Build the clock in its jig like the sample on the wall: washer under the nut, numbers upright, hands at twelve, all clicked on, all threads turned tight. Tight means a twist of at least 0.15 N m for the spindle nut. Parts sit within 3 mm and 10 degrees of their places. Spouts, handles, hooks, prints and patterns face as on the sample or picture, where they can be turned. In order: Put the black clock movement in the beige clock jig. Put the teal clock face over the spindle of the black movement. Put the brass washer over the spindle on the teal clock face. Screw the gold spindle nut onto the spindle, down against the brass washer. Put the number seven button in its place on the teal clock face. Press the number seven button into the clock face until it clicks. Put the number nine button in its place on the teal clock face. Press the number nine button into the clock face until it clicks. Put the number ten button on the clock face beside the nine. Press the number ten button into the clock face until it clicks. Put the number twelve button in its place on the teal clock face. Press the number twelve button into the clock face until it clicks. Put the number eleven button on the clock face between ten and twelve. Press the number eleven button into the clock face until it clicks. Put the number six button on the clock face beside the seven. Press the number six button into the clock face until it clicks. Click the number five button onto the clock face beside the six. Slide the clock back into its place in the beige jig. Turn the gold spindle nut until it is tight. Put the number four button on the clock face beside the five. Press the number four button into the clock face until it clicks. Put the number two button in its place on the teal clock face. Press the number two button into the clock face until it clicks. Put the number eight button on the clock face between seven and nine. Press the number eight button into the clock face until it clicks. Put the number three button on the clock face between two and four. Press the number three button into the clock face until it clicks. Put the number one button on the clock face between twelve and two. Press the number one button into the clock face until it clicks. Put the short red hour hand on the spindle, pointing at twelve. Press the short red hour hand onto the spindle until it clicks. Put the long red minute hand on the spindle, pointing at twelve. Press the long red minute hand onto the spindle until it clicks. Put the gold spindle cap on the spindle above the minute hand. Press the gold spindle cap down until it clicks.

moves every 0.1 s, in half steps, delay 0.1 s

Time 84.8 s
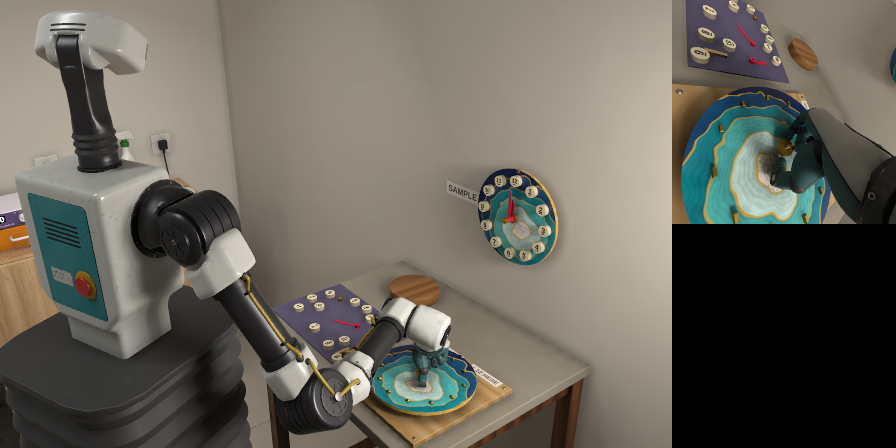C524 R542720539501600499499501600017t517524606i517570607m507543574r490541566l479539559e492663460

R496494505502396501500
R496494505501392502500
R495494503501392502500
R495492503501410502500
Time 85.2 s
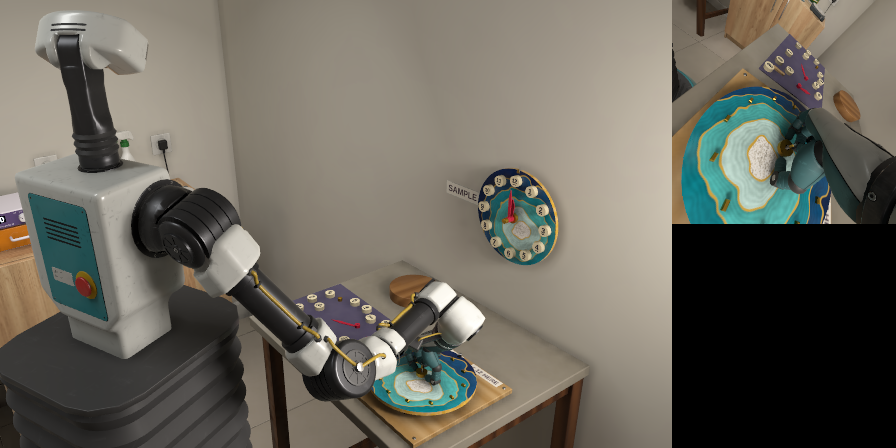C524 R542720540501600499434501575017t517524606i517570607m507543574r490541566l479539559e499659480

R495492503501434502500
R496492501499464502500
hold
hold
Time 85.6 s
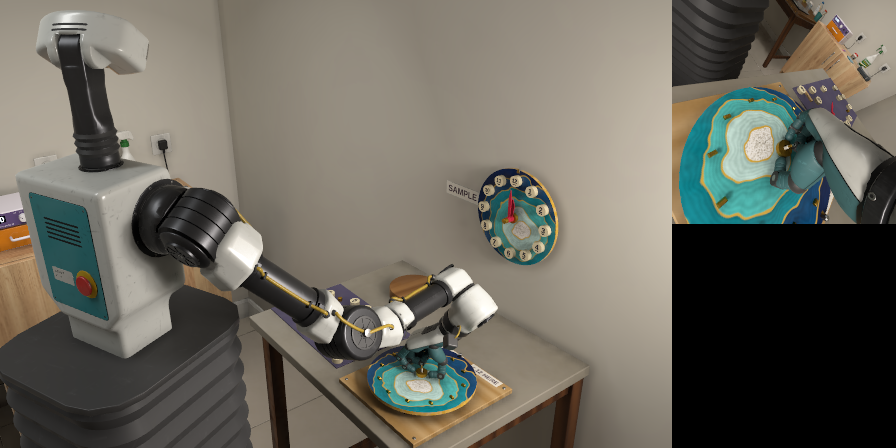C524 R542719540500600500410500544017t517524606i517570607m507543574r490541566l479539559e501655491

R496496499500500500500
Rt500501500i500499500
R496498501t500505500i500495500
R494498498
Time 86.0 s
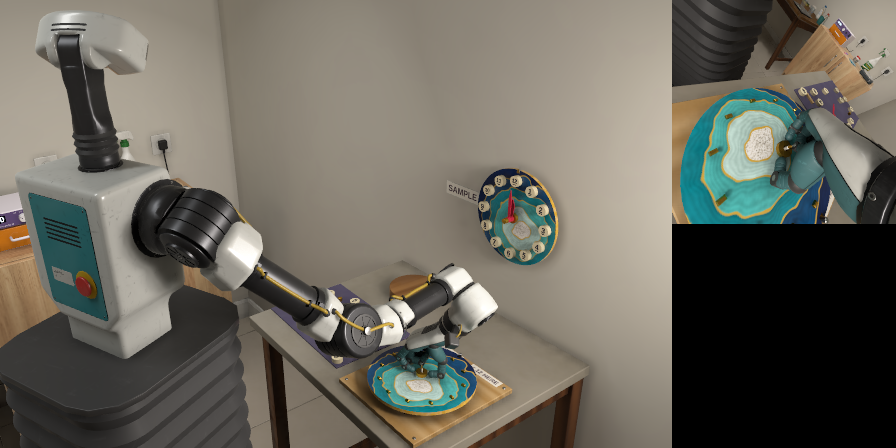C524 R542719540500600500410500543016t517525606i517569607m507543574r490541566l479539559e501655491

R494498498500514500500i501495500
R496498499500534500500t500498500i501495500
R499498498500564500500i500499500
R499498498499590498500t500503498i500497498m500500499r500500499l500501499
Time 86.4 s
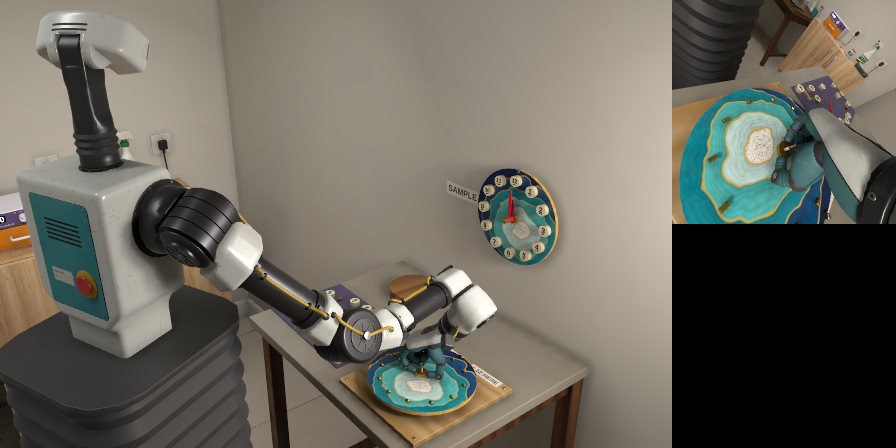C524 R542720540500600500418500557012t517526607i518563608m507543574r490541566l479539559e500658483

R499496496500604500500t501509497i501494496m500500497r500500497l500500498
R499496498502606501500t501511496i502491495l501500497
R499496498502604501500m500500497r500500497l501501497
R498496499501602498500t502509497i502489496m500500497r500500497l501501497
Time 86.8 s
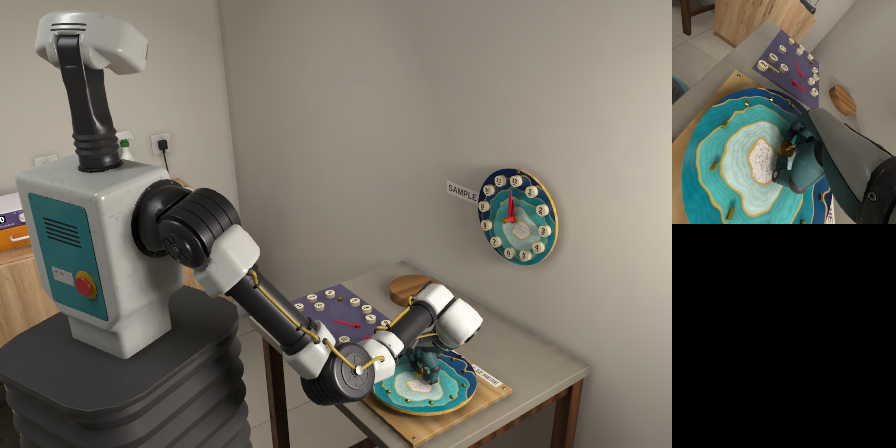C524 R542720540499600499472501596009t516529606i518563607m507543571r490541564l479539557e493662461

R498496499501600498500m500500497
R498496499501600498500m500500497r500500497l500500498
R499496498501600498500m500500497l500500498
R499496498499602498500m500500497r500500497l500500498
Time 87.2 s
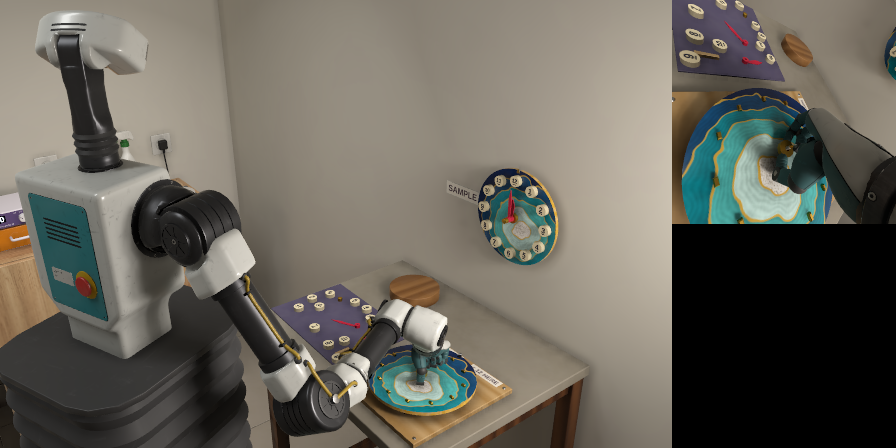C524 R542720540499600500540500592009t517530606i518563608m507543567r491541560l479540554e480669457

R499498498499606498500
R498498499498612499500m500501497r499501497l500501498
R498498499498614499500
R496498499496616499500
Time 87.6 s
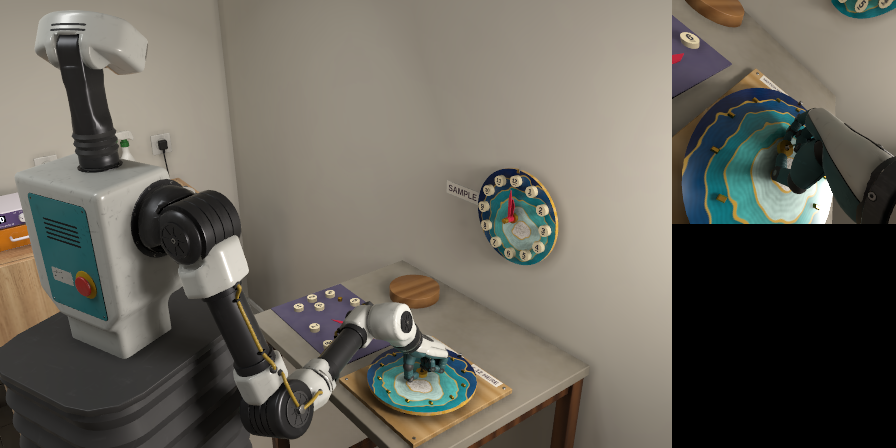C524 R542720539499600501591501542009t518530606i518563608m507544564r490541557l479540552e467676470

R496498499496616499500
R496498499496616499500m500501499r500502499l500501500
R496498499496616499500
R496498501498614499500t500506497i501491496
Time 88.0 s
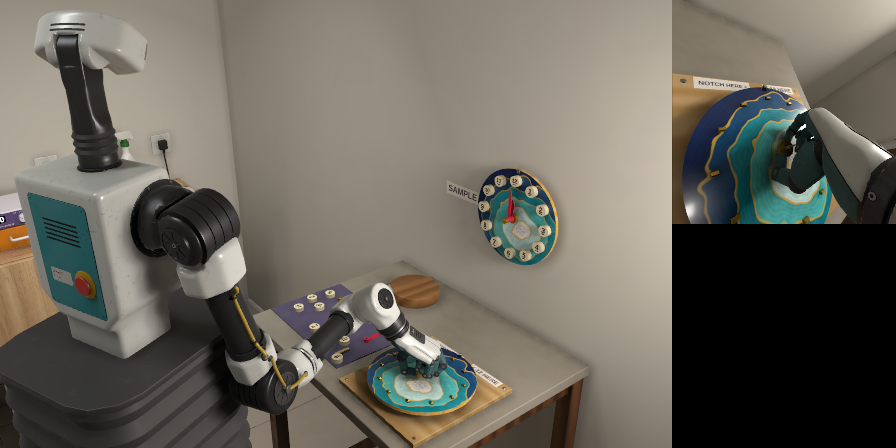C524 R542720539499600501594501465009t518530606i518563608m507545563r490542556l478541551e465674491

R496498501498612499500t499503498i500494497
R496496501498598499500t499502499i500495498
R496496499498576499500
R496496499500546500500
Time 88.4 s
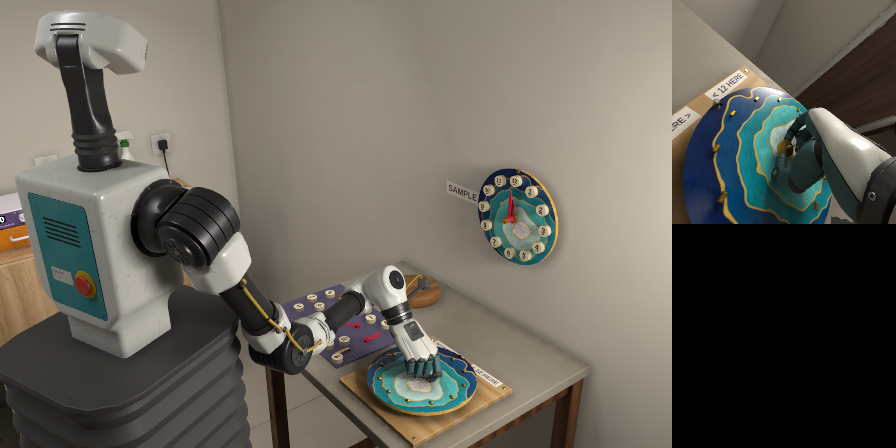C524 R542720539500600500548500412010t518530606i518564608m507545562r490543556l478542551e473667506

hold
hold
Rt499504498i501493497
Rt500505497i502491496
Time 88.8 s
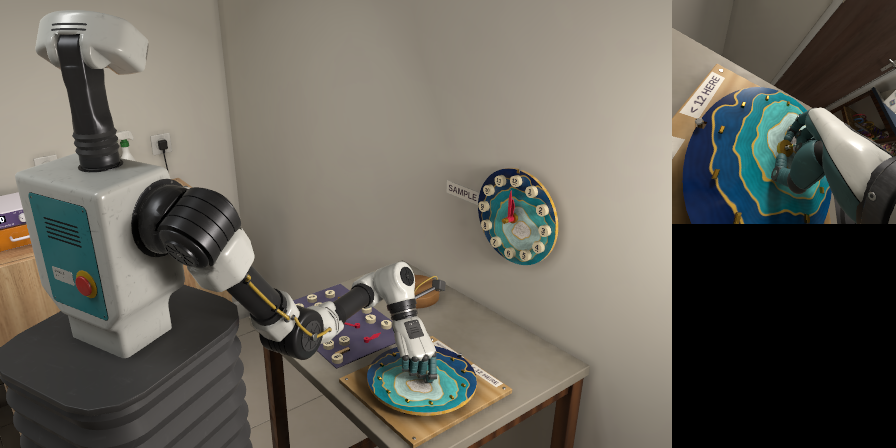C524 R541720539500600500535500406010t518529606i518563608m507545562r490543556l478542551e474665508

Rt500504498i501494498
Rt500501500i500499500
R498494499500492500500t500498500i500502500
R499494498500472500500t499496501i499504500
R499496498500446500500t499495500i499505499
R499496498502416499500i499504500
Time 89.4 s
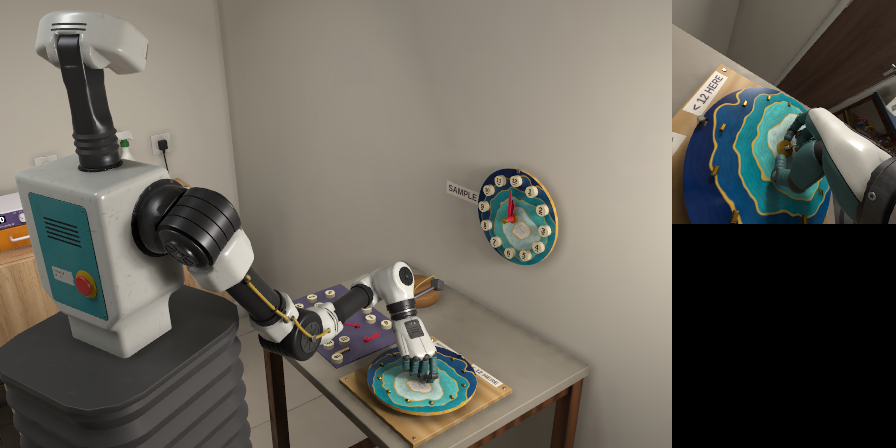C524 R541719539499600499546500411014t518526607i517566608m507545562r490543556l478542551e472668504

R501498498502394499500m500499503r500498502l500499502
R501496498501384498500m500499506r500497504l501498503
R500496500501382498500r500499503l501497503
R500496500502384499500m500500506r500500502l501498503
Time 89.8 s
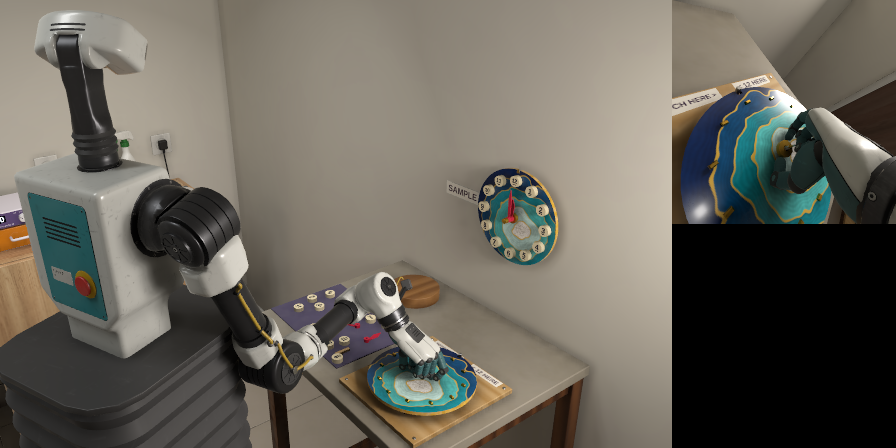C524 R542719539499600499593500463018t517524607i517569608m507544566r490541559l478540553e464675486

R501496502502382499500m500499505r500500502l501499503
R501496502502382499500l500500502
R501496504502382501500m500499503r500500502l500500502
R499496504502388501500r500500502l500500502
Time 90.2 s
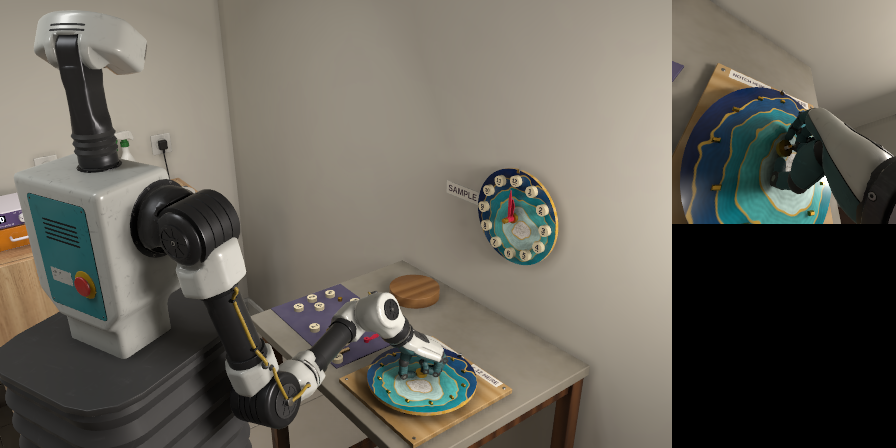C524 R542720539500600499591500542018t517523607i517570608m507543572r490541561l479539556e469675466

R499496504502390501500r500500502
R499496504502396501500r500500502l501500502
R499494504502400501500m500501501r500500502
R499494504501404502500r500500502
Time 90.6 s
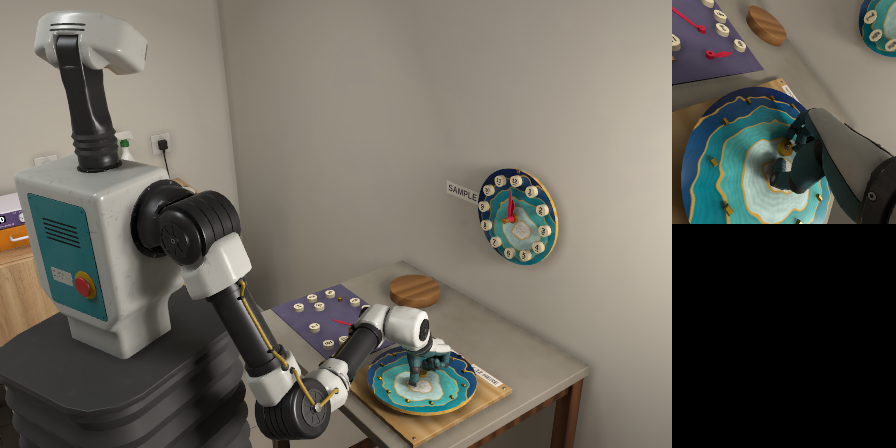C524 R542720539501600499538501592018t517523607i517569608m507543573r490541564l479538558e484667457

R499496504501402502500l500501501
R499494504501402502500r500499501
R499494504501398502500
R497494503501398502500
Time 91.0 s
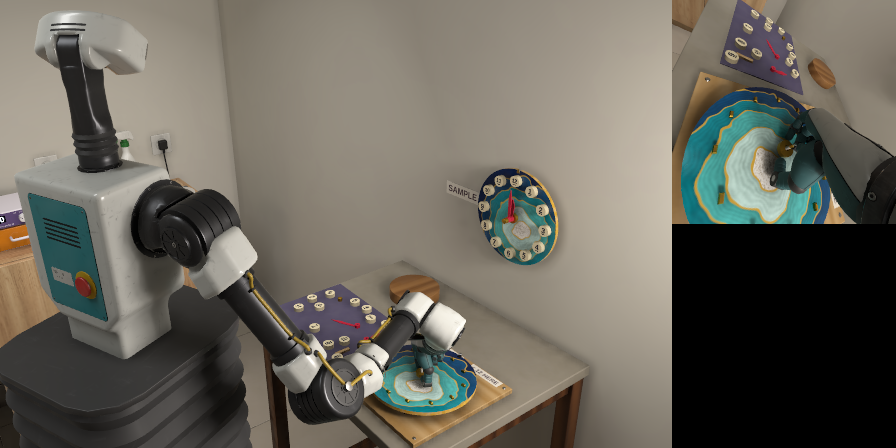C524 R542720540501600499472501596018t517523607i517570608m507544574r490540566l479539560e495661466

R497494503501410502500
R495494503500432500500
R496494501500460500500
hold
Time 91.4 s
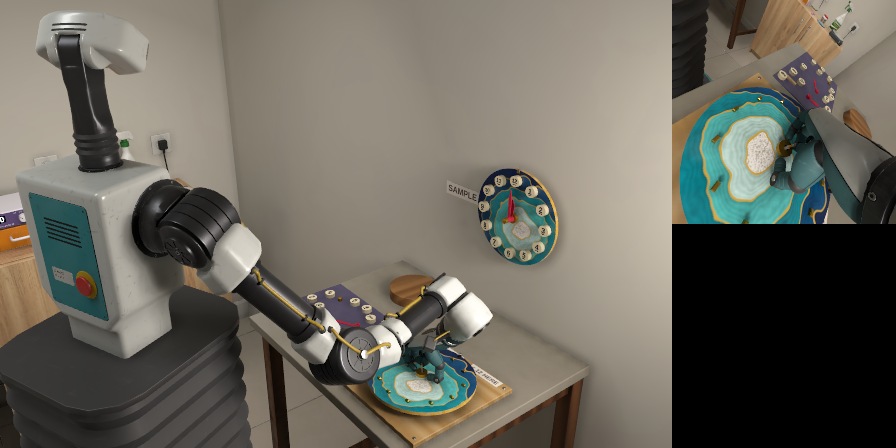C524 R542720540501600500426500567018t517523607i517570608m507544574r490540566l479539560e499658481

hold
hold
hold
R496498499t500506499i500495500
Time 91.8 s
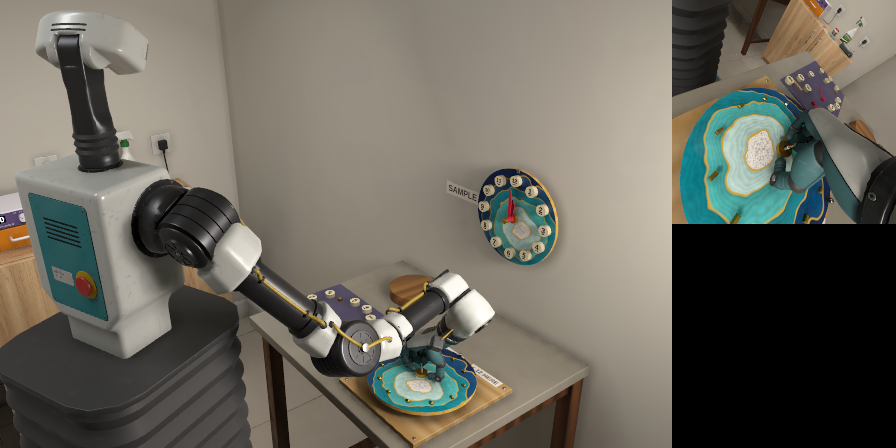C524 R542719540500600500424500564018t517523607i517570608m507544574r490540566l479539560e500658482

R496500499500504500500
R497498497500522500500i501495500
R499496498500546500500t500498500i501495500
R499498498500574500500t500500499i500497498
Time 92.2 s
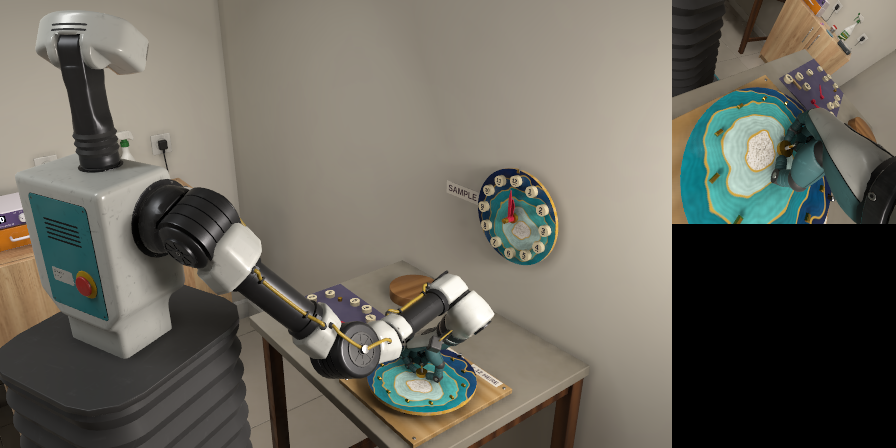C524 R542720540500600500430500572012t517528606i517565608m507544574r490540566l479539560e499659476

R499498498500594500500t501504498i501494497m500500497r500501498l500500498
R499498498500602500500t501509497i502491495r500500497
R501496498501602498500t501509497i502491496m500500497l501500497
R501496498501600498500t501509497i502489495m500500497r500500497
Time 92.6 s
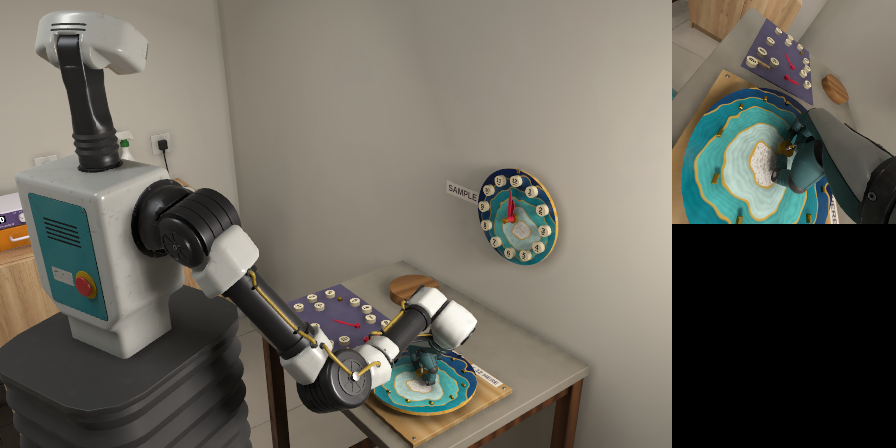C524 R542720540500600499485501599010t517529605i518563607m507544572r490540564l479539558e491663459

R499496498501598498500t501509497m500500497r500500497l501501498
R499496498501598498500m500500497l500500498
R499498498500602500500m500500497r500500497l500500498
R499498498500606500500i501488495m500500497l500500498
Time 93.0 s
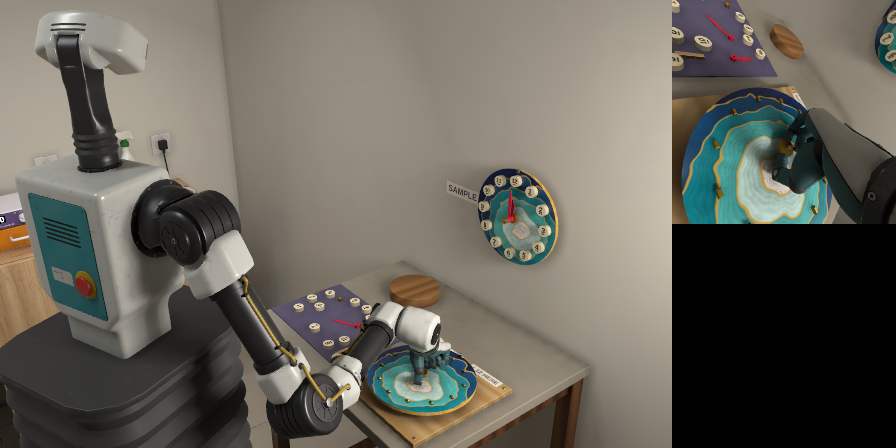C524 R542720539500600500550500586009t517530606i518563607m507544568r490540561l479540555e477671458

R499498498498612499500
R499498498499614498500i502489495m500500497r500501498l500501498
R499498498499618498500
R498498499498620499500
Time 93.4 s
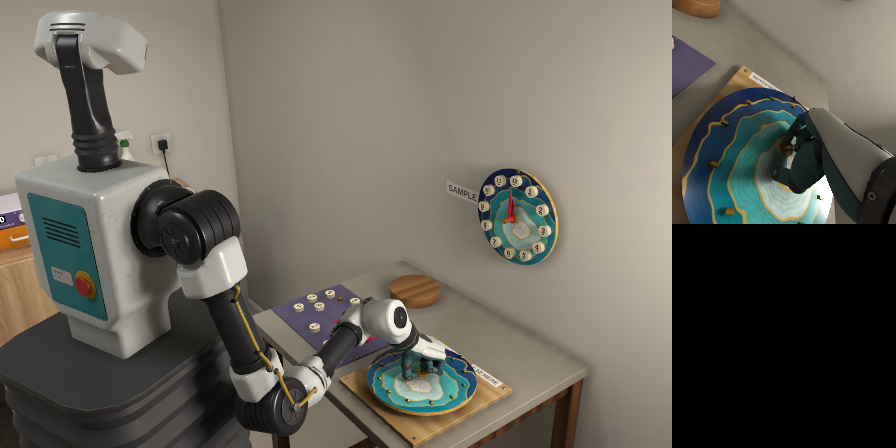C524 R542720539499600501596501527009t518530606i518563607m507544565r490541558l479540553e465676474

R498498499498618499500i501489495m500501498r499501498l500501498
R498498499498618499500
R498498499498618499500
R496498499498616499500t500509496r500502499
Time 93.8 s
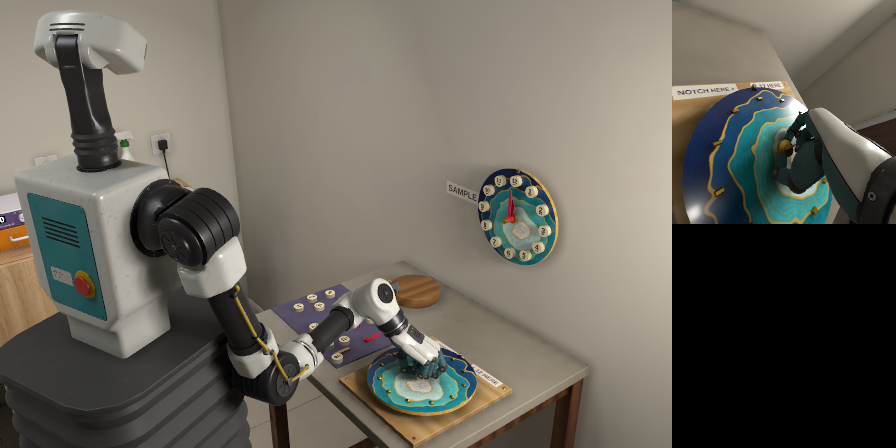C524 R542720539500600501586501448009t518530606i518563607m507545563r490542556l478542551e466673495

R496496499498598499500
R496496499498576499500
R496496499499546502500
hold
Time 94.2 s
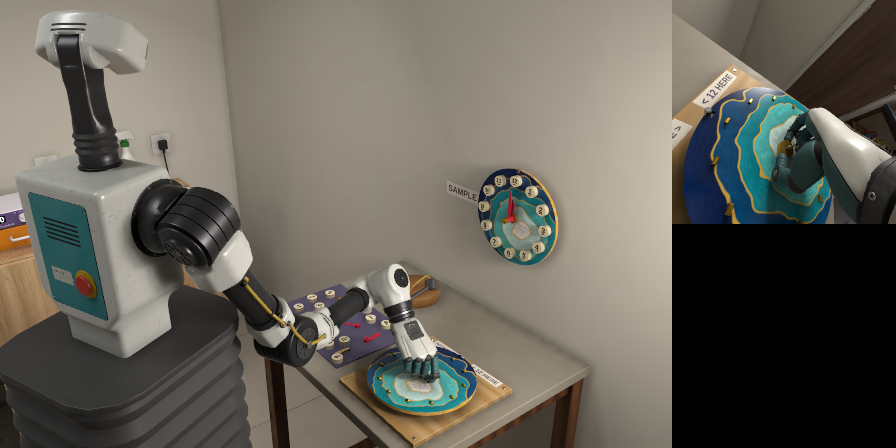C524 R542720540500600500539499408009t518530606i518563607m507545562r490543556l478542551e474665507

R496496499500504500500
hold
hold
R498496499t500505497i501493497
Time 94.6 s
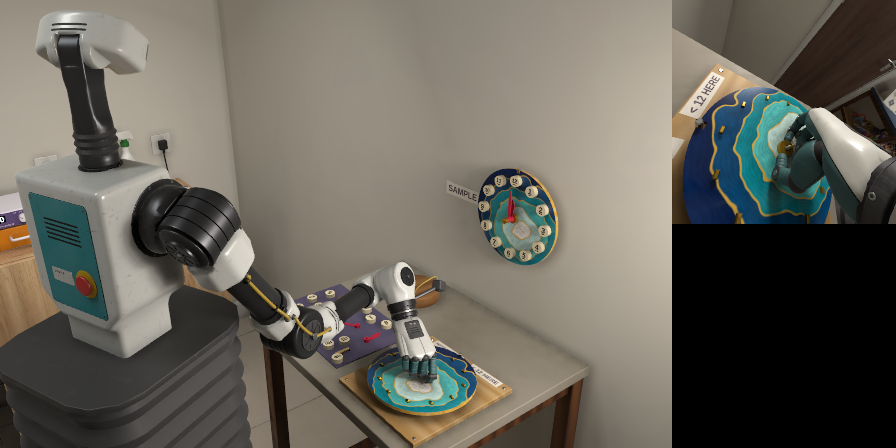C524 R542720539500600499535499406009t518530606i518563607m507545562r490543556l478542551e475665508

R498496499500496500500t500501500i500499500
R499494498502478501500t500498500i500501500
R497496497502456501500t500496501i500503500
R499498498502426499500t499494500i499505499m500499502r500499501l500499501
R499498498501406498500t498495499i499506499m500499506r500499502
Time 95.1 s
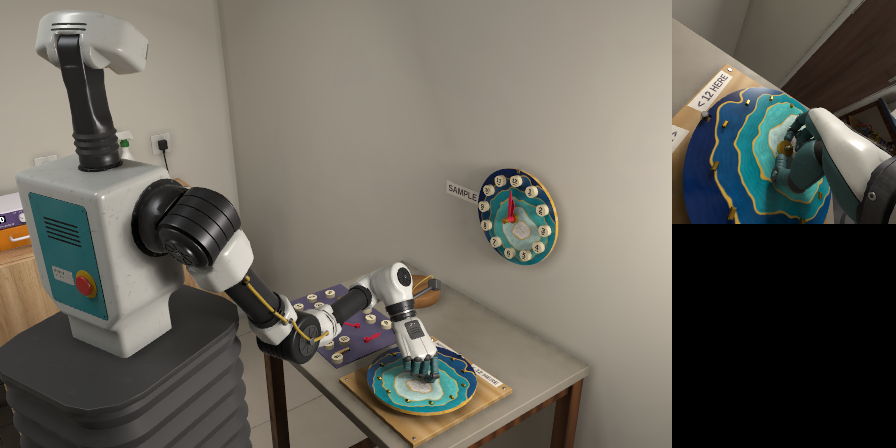C524 R542720539499600500553500415013t518527607i518566608m507545562r490543556l478542551e470669502

R499496498501394498500t499498500r500498506l501498505
R500496500501392498500m500500506r500499504l501499504
R502496501500392500500t500501500i500500501m499500506r500499507
R502496501500392500500i500499501l501499503
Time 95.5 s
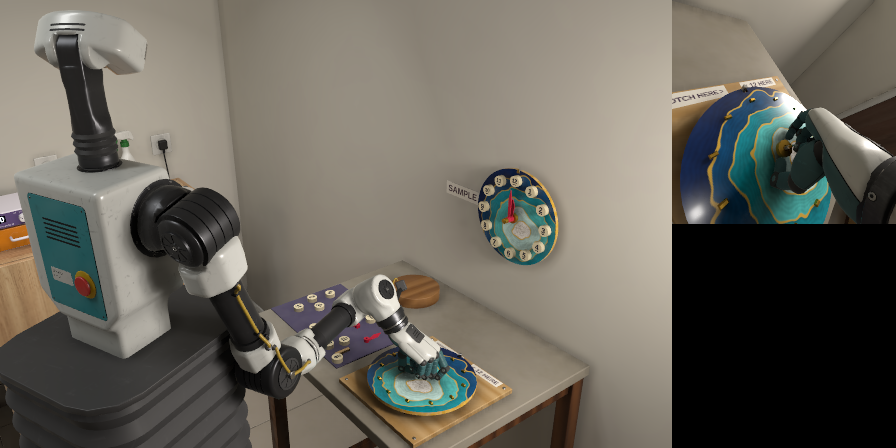C524 R542720539500600499596500471019t517524607i517571607m507544569r490541561l479540555e464676485

R499496502502392501500m500500504r500499505
R499496502502392501500i500499500r500500502l500499503
R499496502502390501500r500500501
R499496504502390501500
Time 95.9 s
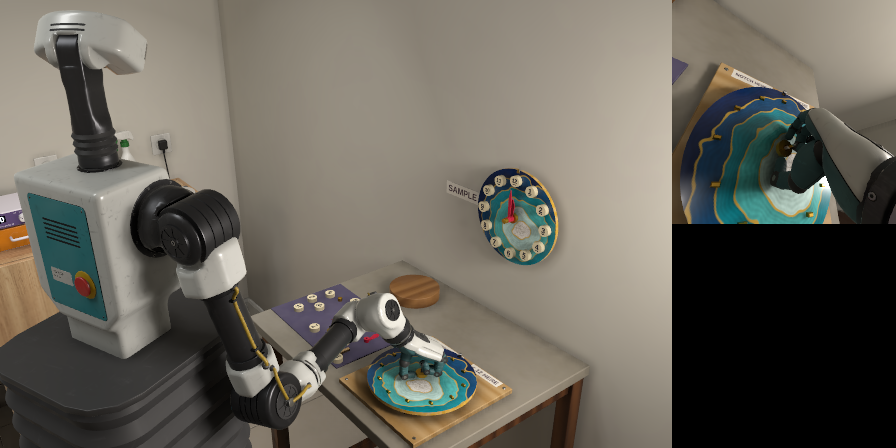C524 R542720539500600499590501543018t517524606i517570608m506544574r490540566l479538558e469675466

R499496504504394501500l500501501
R499498504502398501500
R499496504502400501500
R499496504501400502500
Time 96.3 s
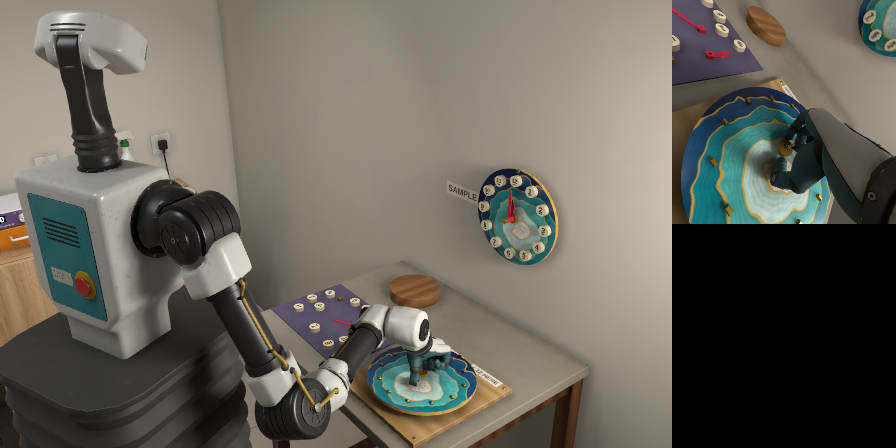C524 R542720539501600499539501592017t517524606i517570608m507544574r490540566l478539559e483667457

R499496504501400502500
R499494504501400502500
R499494504501400502500
R497494503501396502500
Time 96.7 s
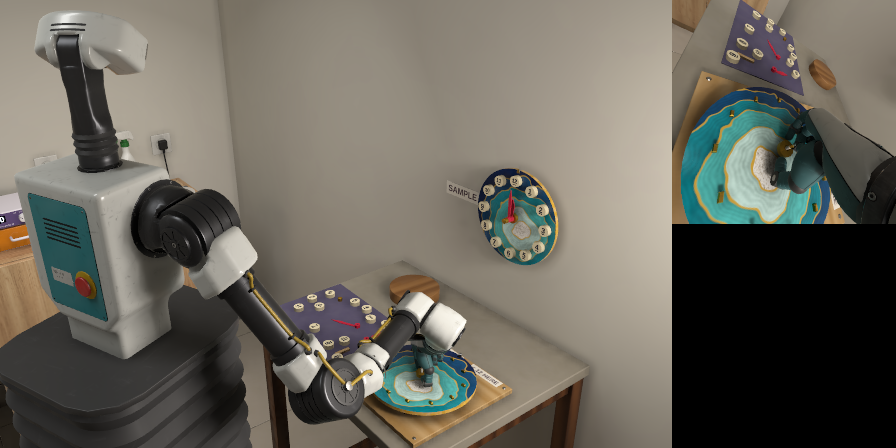C524 R542720540501600499471501596017t517524606i517570608m507544574r490540566l478539559e495661466

R495494503501404502500
R495494503499422502500
R496494501499450502500
R496494501500476500500
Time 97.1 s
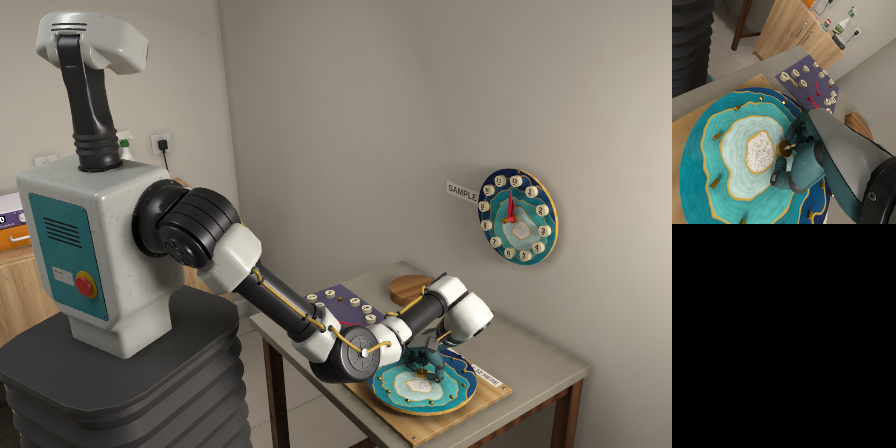C524 R542720540500600500422500563017t517524606i517570608m507544574r490540566l478539559e500657483

hold
hold
hold
R497498497t501505500i501495500
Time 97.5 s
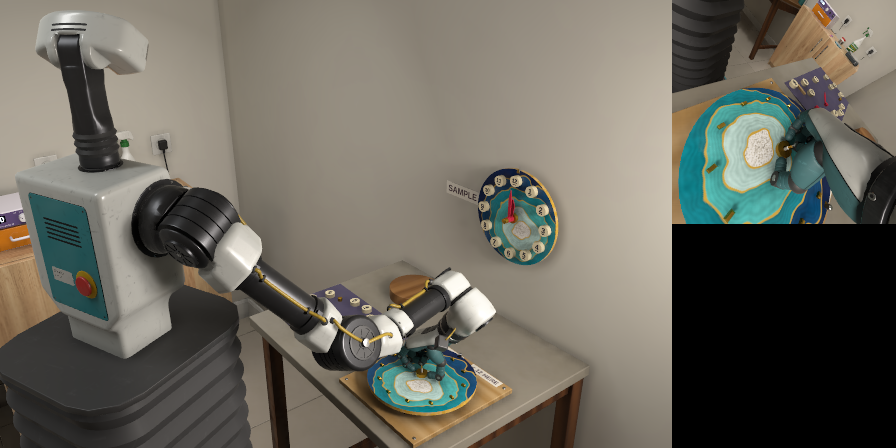C524 R542719540500600500419500558017t517524606i517570608m507544574r490540566l478539559e500657484

R497500497498502499500
R499498498498520499500i501495500
R498498499500544500500t500498500i500495500
R499498498500574500500t500499499i500498499
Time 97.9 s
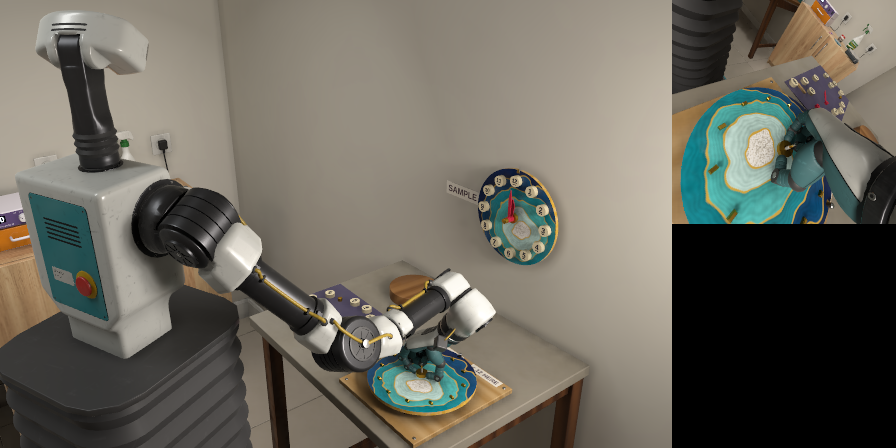C524 R542720540500600499424500565012t517527606i518565608m507544574r490540566l478539559e499658480

R499498498500594500500t500504498i500495497m500500498r500500498l501500498
R501498496500602500500t501510497i502492496m500500497r500500497
R501496498501602498500t501510497i502490496l501500497
R501496498501600498500t501509497i502489496m500500497r500500497
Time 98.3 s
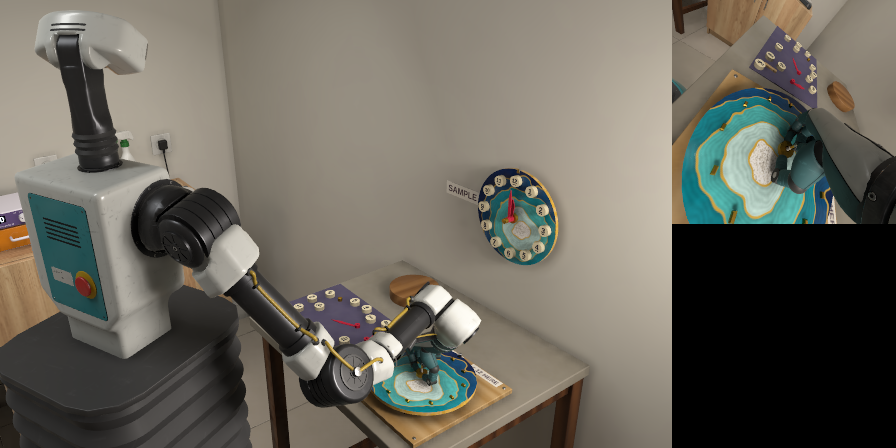C524 R542720540499600499476501597010t517529605i518564607m507544572r490540564l479539558e493663461

R501498498501600498500m500500497r500500497l501500498
R503498497501600498500t501509497m500500497l500500498
R501498496501598498500i501489495m500500497r500500497l500500498
R501498496499600498500m500500497l500500498
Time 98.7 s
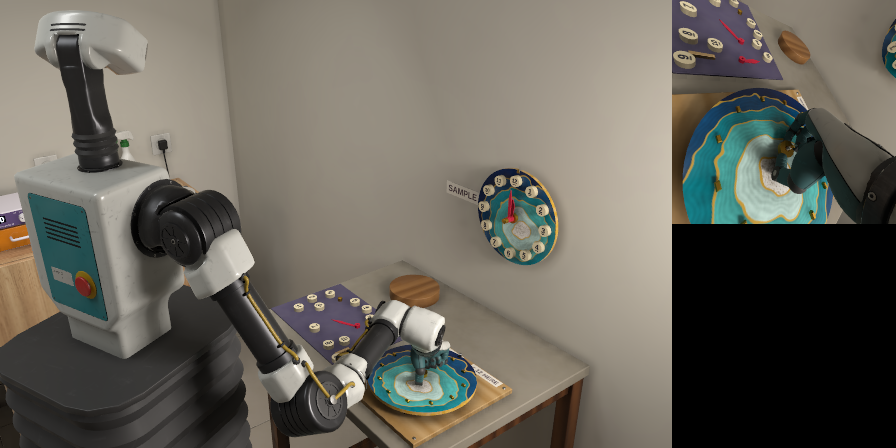C524 R542720540499600500543500590009t518530606i518563607m507544569r490540561l479539555e479670457

R501498496498604499500
R501498496498608499500m500500497r500501497l500501498
R499500496498608499500
R499500496496608499500
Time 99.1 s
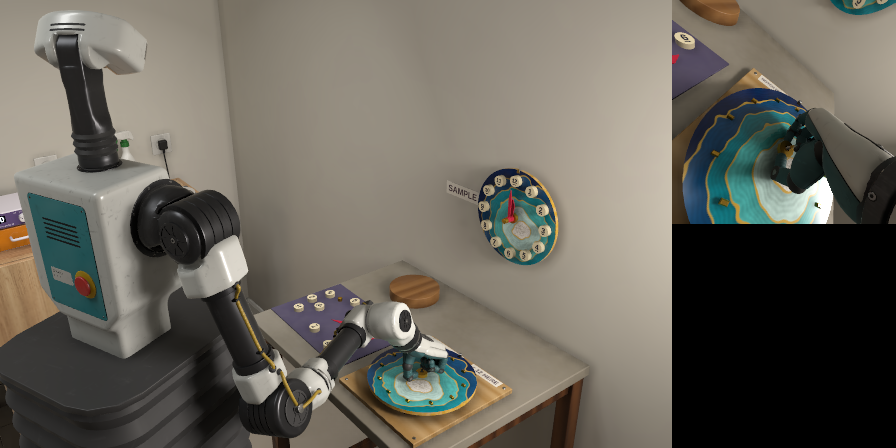C524 R542720540499600501592501540009t519530606i518563607m507544565r490541558l479540553e466676471

R499500496496610499500t499509496i502489495m500501498r499501499l500501499
R497498495496608499500
R497498495498608499500
R497498497498610501500r500502499l500501499
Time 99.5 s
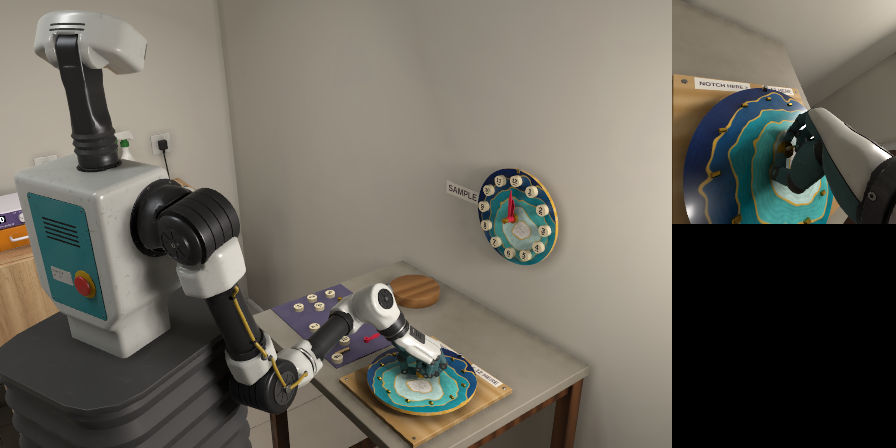C524 R542720540500600501595500468009t519530606i518563607m507545563r490542556l478541552e465675490

R495498496498610501500
R495498496498602501500
R495498496498582501500
R495498496498554501500
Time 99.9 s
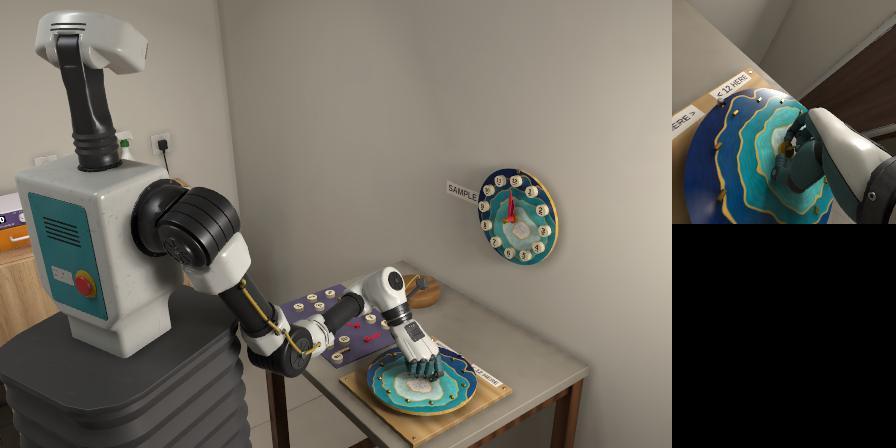C524 R542720540501600501551500414009t519530606i518562607m507545563r490543556l478542551e473667505

R495496496498526501500
R495496496499508502500
hold
R494498498
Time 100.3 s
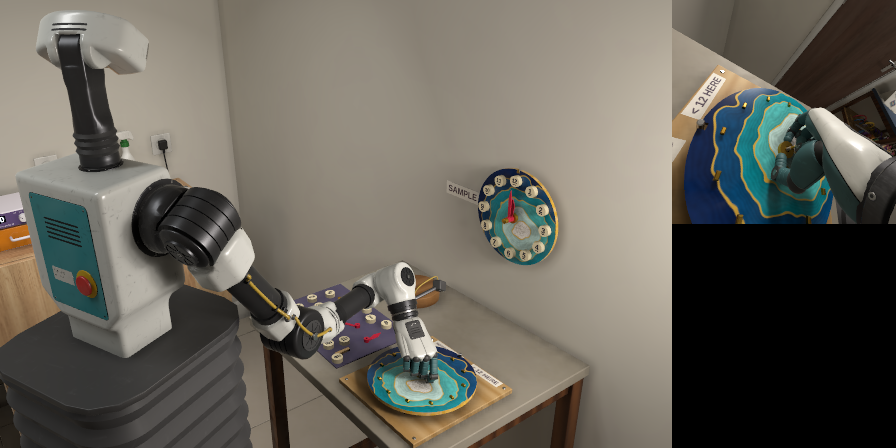C524 R542720539500600500535500406009t519530606i518562607m507545563r490543556l478542551e475665508

hold
Rt499507497i502492497
R494496498t499503499i500497499
R494496498500498500500t500499500i500501500
R494496498500480500500t500497500i499503499
R494498498500458500500t499495500i499504499
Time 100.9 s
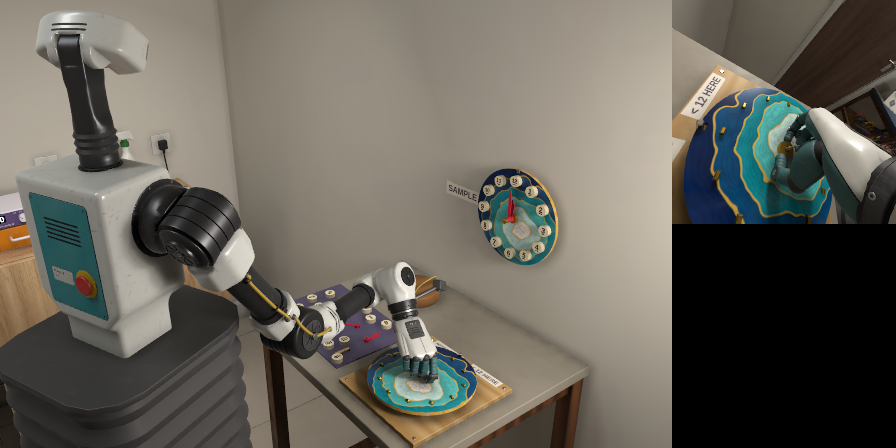C524 R542720539500600500539500408012t519528607i518565608m507545563r490543556l478542551e474666507

R497498497502428501500t498494501i499505500m500499505r500499502l500499501
R499498498502404501500t497495500m500498507r500498506l501498505
R498496499500392500500t498497499m500498507r500498504l500498504
R500498500501386498500t498498499m500500506r500498507l501498506
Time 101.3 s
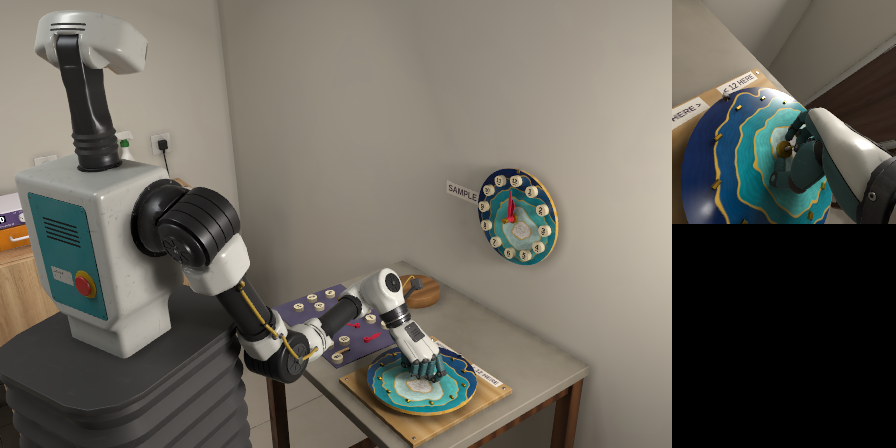C524 R542720539499600500583500445019t517522607i517569607m507543569r490541560l478540554e466673494

R501498502501388498500t500501499m500500505
R500498500501386498500t501502500r500499505l501499504
R499496502502388501500r500500502
R499496502502388501500
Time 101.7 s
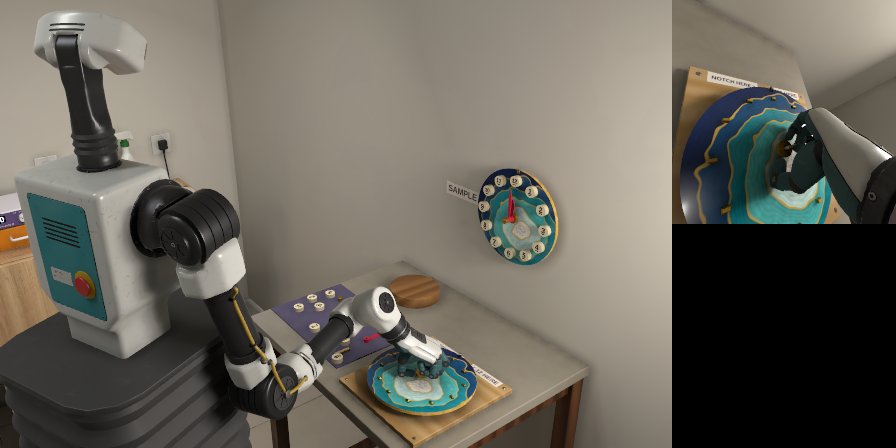C524 R542720539500600499598500518018t517523606i517569607m507543574r490540565l479539559e465676474

R499496504502388501500t500501500r500500501
R499496504502390501500
R499496504502392501500
R499496504502398501500
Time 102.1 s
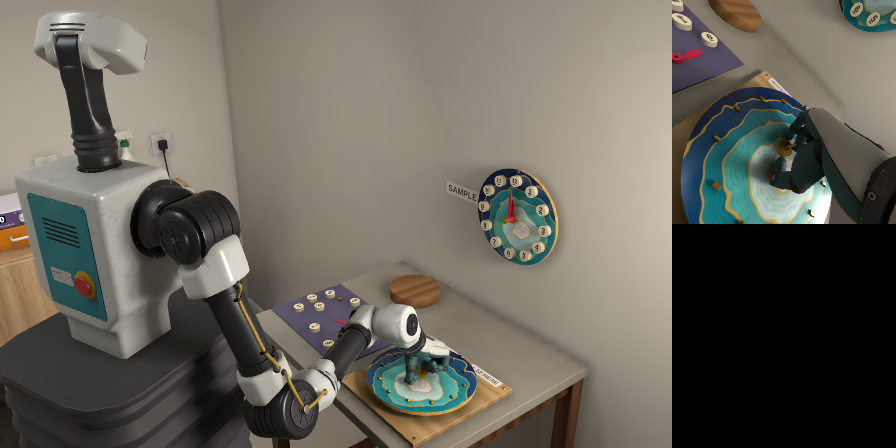C524 R542720539500600499559501581017t517524606i517570608m507543574r490540566l479539559e477671459

R499496504502400501500
R499496504502402501500
R499496504501402502500
R499496504499400502500
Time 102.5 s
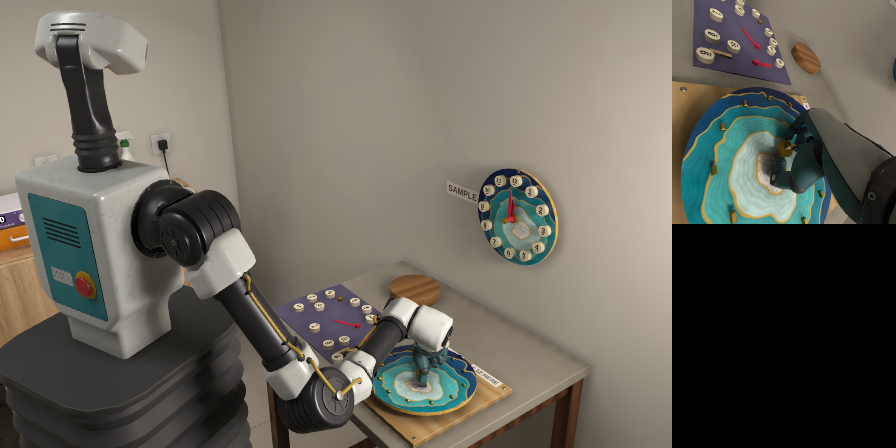C524 R542720540501600499495501600017t517524606i517569608m507543574r490540566l479539559e491664459

R499496504499396502500
R497496503501394502500
R495496503501396502500
R496494501502414501500
